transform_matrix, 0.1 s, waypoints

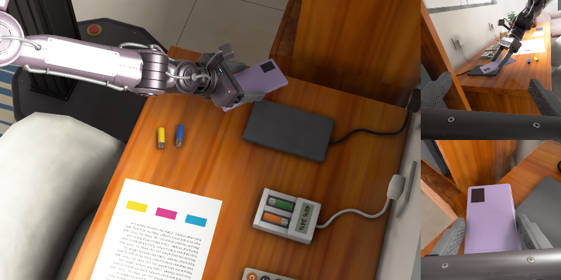R 539 -213 74, 55 56 -62, 72 -70 0, 73. L 393 107 190, 43 -90 -7, -86 -39 -33, 110. Camera 724 -1030 1333, -15 46 -88, 95 32 0
right matrix: 0.429 0.717 0.550 0.539 0.443 -0.697 0.563 -0.213 0.787 0.002 -0.617 0.074; gripper: 0.073
left matrix: -0.268 -0.862 0.430 0.393 -0.202 -0.386 -0.900 0.107 0.942 -0.328 -0.071 0.190; gripper: 0.110

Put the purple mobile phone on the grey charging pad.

right matrix: 0.514 0.548 0.660 0.569 0.339 -0.837 0.431 -0.226 0.788 0.002 -0.615 0.072; gripper: 0.063
left matrix: -0.269 -0.862 0.430 0.393 -0.202 -0.386 -0.900 0.106 0.942 -0.329 -0.070 0.190
